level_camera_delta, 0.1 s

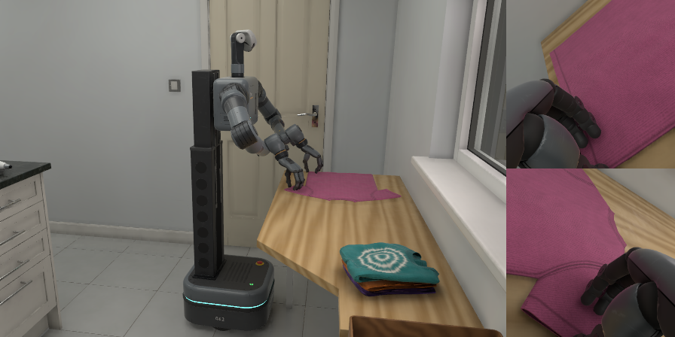R 192 594 1914, 1 100 0, 75 0 -66, 32, tips 17 23 124, 26 71 124, 6 71 124, -15 71 121. L 312 595 2189, -2 100 0, -98 -2 19, 28, tips 17 -24 123, 26 -69 125, 6 -69 124, -15 -69 121. Base. Camera 614, 0 26 97, 100 0 0

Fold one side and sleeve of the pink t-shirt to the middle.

R500503500t500500500i500500500r500500500 L500503500500500500501t500499500i500500500m500500500r500500500 B500500500
